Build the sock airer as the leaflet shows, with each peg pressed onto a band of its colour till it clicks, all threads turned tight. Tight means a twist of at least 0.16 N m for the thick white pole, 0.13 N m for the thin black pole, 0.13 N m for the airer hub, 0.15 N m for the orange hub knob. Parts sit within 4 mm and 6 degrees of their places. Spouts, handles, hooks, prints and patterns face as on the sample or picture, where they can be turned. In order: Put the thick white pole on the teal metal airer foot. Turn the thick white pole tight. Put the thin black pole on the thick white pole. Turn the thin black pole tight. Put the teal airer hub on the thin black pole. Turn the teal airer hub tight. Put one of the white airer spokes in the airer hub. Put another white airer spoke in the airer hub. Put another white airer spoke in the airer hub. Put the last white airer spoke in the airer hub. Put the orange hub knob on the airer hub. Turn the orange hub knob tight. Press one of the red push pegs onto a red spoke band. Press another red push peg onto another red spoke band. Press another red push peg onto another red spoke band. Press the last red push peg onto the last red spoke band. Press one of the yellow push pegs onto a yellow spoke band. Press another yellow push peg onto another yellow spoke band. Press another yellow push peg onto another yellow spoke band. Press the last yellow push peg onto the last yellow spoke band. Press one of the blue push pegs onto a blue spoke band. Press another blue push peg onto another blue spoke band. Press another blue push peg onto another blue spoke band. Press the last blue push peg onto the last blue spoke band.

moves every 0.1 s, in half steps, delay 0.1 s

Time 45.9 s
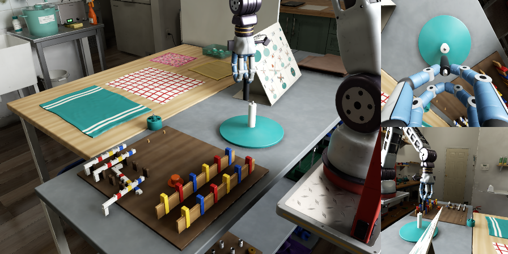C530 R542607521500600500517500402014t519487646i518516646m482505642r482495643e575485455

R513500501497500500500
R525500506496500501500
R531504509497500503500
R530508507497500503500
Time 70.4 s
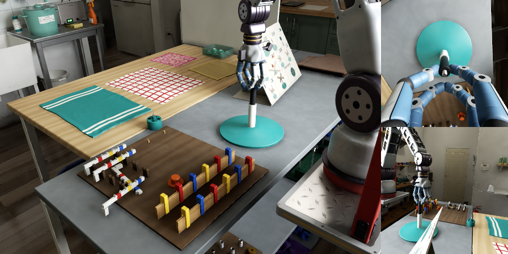C530 R549614520500600500556500417014t518485646i518515647m482504643r482495643e577486458

R501500499500490500500i500501500m500500499r500499500
R501500499500488500500m500500499
R503500497500470500500t500500499i500500499m500500499r500500499
R506500494500448500500t500498499i500502499m500502499r500498499
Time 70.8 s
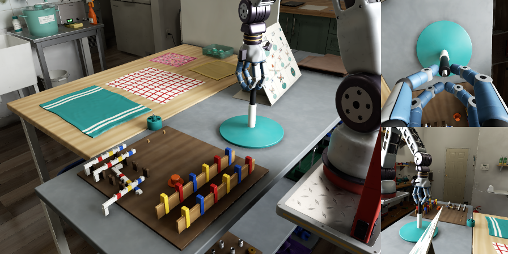C530 R549614519500600500563500422019t518483646i518518647m482506643r482492644e577486458

R510500493500422500500t500493500i500506499m500510501r500491501
R513500493501404501500t500492500m500513502r500488502
R516500496501394501500t500495501i500503500m500512503r500489503
R516500499500392500500t500500501m500508502r500493502
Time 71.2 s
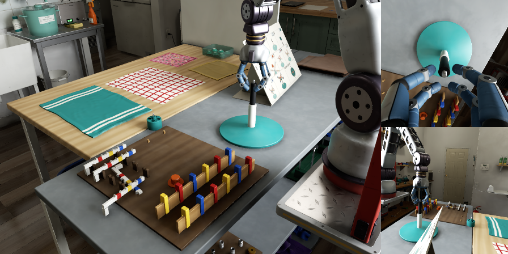C530 R552614518500600500598500480032t518476646i518523646m482518645r482482645e578485456

R517500500500392500500r500496501
R517500503499392501500t500501500m500503501
R516500507499392501500r500498501
R513500510500392500500
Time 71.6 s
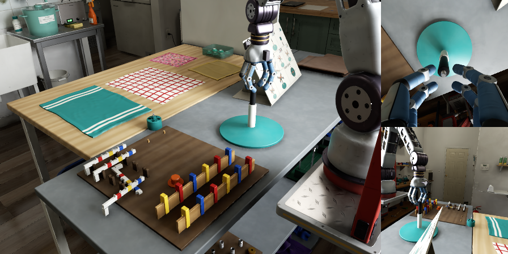C530 R555614518500600500588500547030t518477647i518523646m482522646r482478646e579484456

R511500511501392501500
R508500514501392501500
R504500516500392500500
R501500516500394500500
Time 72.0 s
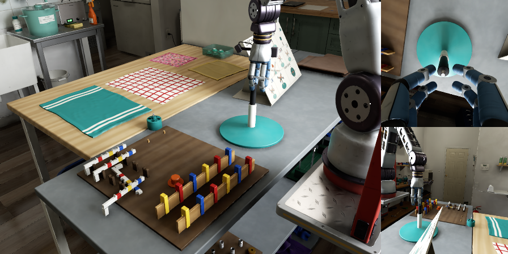C530 R557614521500600500530500595030t518477647i518523646m482522646r482477647e580485457

R500502514500410500500
R499500510500432500500
R497500506500462500500
hold
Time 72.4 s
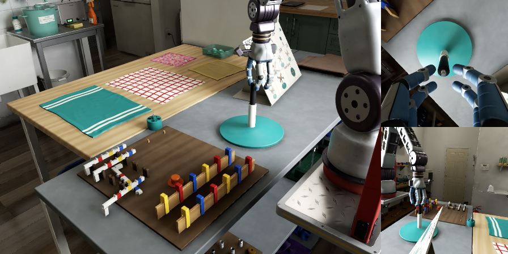C530 R557614523500600500472500596030t518477647i518523646m482522646r482477647e580486459

R500500500
hold
Rt500502500i500499500m500499500r500502500
R500500500500504500500t500505500i500495500m500495500r500506500
R500500500500508500500t500509500i500492500m500492500r500509500
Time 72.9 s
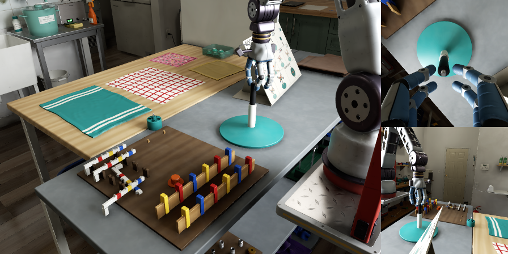C530 R557614524500600500470500595029t518478647i518522646m482522646r482478647e580486459

R500500497500518500500i500490500m500490500r500506500
R501500496500530500500t500500499i500495500m500495500r500506500
R501500493500550500500t500499499i500501500m500495500r500505500
R501500490500566500500t500515494i500482492m500484493r500518492
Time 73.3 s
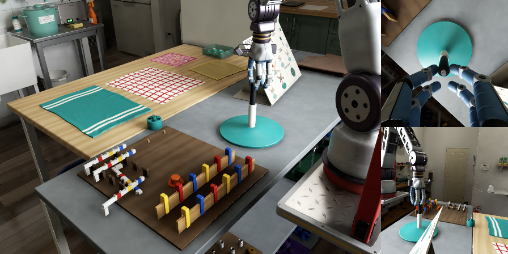C530 R557614523500600500487500599019t518481647i518516647m482513646r482486647e580486459

R499500487500574500500t500529486i500465480m500468480r500533479
R497500489500576500500t500537479i500455467m500461469r500540468
R496500490499578499500t500535479m500465473r500535472
R494500492499578499500i500455467m500466474r500534473
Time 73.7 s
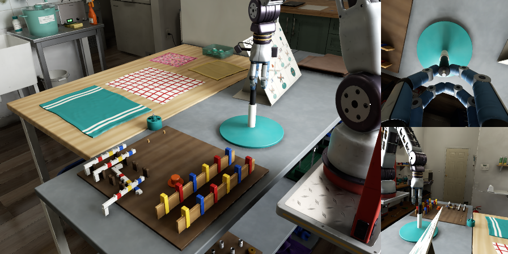C530 R557614520500600500539500592014t518485646i518515646m482505642r482496642e580485458

R493500493500576500500i500455468r500534474
R493500493500576500500
R492500494500568500500
R493500496501558499500
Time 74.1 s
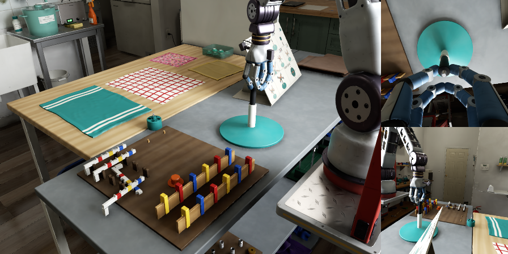C530 R555614518500600500582501558014t518485646i518515646m482505642r482496642e580485457

R494500497501548499500
R494500500500540500500
R494500500500536500500
R494500500500536500500
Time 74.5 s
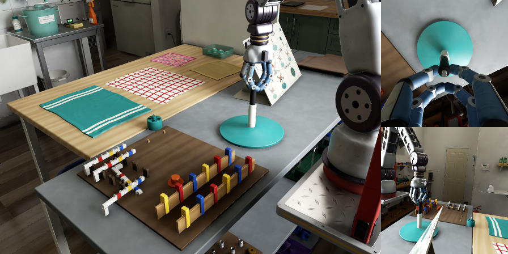C530 R554614518500600500596500528014t518485646i518515646m482505642r482496642e579484456

R496498501500536500500
R496498501499536499500
R496500501499534499500
R496500501500534500500
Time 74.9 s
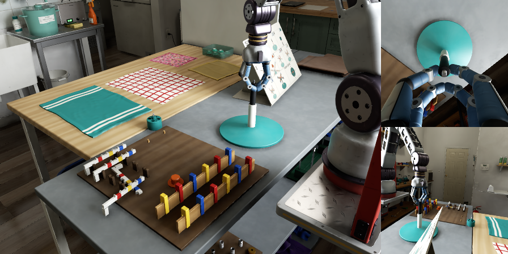C530 R553614518500600499600500502014t518485646i518515646m482505642r482496642e579485456

R496500501500536500500
R496500501500536500500
R494500503500536500500
R494500503501536499500t501533480i499455467
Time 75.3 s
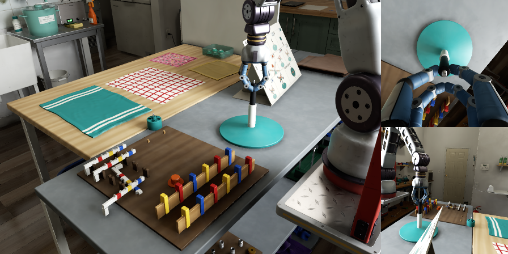C530 R552614518500600500597500476014t518485646i518515646m482505642r482496642e578485456

R494500503501536499500
R496500504500534500500
R496500504500536500500
R496500504500534500500
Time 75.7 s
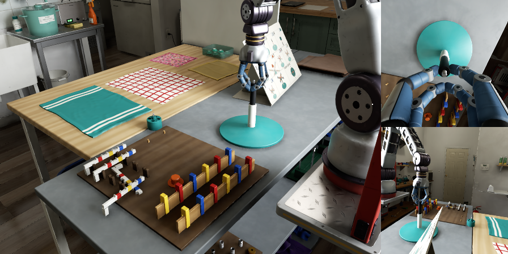C530 R551614518500600500588500452014t517485646i518515646m482505642r482496642e578485457

R497500503500526500500
R499500501500518500500
R499500501500514500500i499454467
R500500500500498500500i499454467
